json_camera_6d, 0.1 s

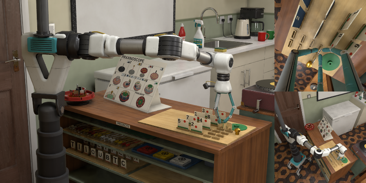R 409 141 2136, 0 97 24, 65 -19 74, 18, tips 0 -16 199, 13 8 199, -13 8 199. Base. Camera 1543, 0 -97 -25
{"arm": {"position": [0.409, 0.141, 2.136], "rotation": [-0.764, -0.156, 0.626, 0.646, -0.187, 0.740], "gripper": 0.018, "thumb": [0.000, -0.016, 0.199], "index": [0.013, 0.008, 0.199], "middle": [-0.013, 0.008, 0.199]}, "base": [0.000, 0.000, 0.000]}

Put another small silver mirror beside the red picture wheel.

{"arm": {"position": [0.410, 0.148, 2.138], "rotation": [-0.763, -0.156, 0.627, 0.646, -0.189, 0.740], "gripper": 0.017, "thumb": [0.000, -0.016, 0.199], "index": [0.013, 0.008, 0.199], "middle": [-0.013, 0.008, 0.199]}, "base": [0.000, 0.000, 0.000]}
